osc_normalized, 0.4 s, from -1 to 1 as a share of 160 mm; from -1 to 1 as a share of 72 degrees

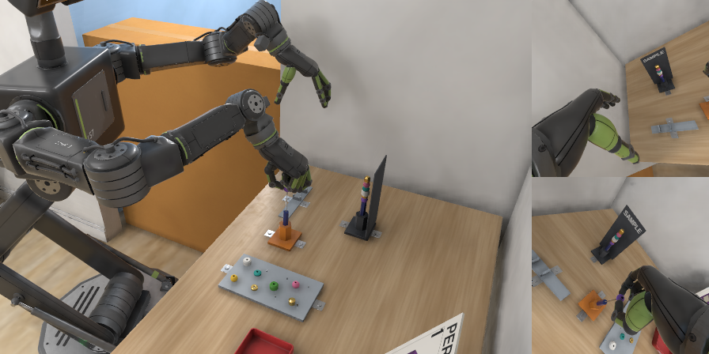R 586 -117 924, -8 -4 -100, 99 -6 -8, 3, tips 18 33 106, 19 58 108, 7 45 65, -10 42 57, -22 42 52. L 597 107 1046, 0 0 -100, -100 0 0, 96, tips 15 12 123, 21 -106 124, 4 -106 125, -13 -107 122, -28 -104 102. Base. Camera 660 -936 1515, -12 82 -56, 99 14 -1

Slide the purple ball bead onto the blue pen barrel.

[-0.003, 0.000, -0.033, 0.000, 0.000, 0.000, 0.99, 0.000, 0.000, 0.000, 0.000, 0.000, 0.000, 0.000, 0.000, 0.000, 0.000, 0.000, 0.000, 0.000, 0.000, 0.000, 0.000, 0.000, 0.000, 0.000, 0.000, 0.000, -1.00, 0.000, 0.000, 0.000, 0.000, 0.000, 0.000, 0.000, 0.000, 0.000, 0.000, 0.000, 0.000, 0.000, 0.000, 0.000, 0.000, 0.000, 0.000]
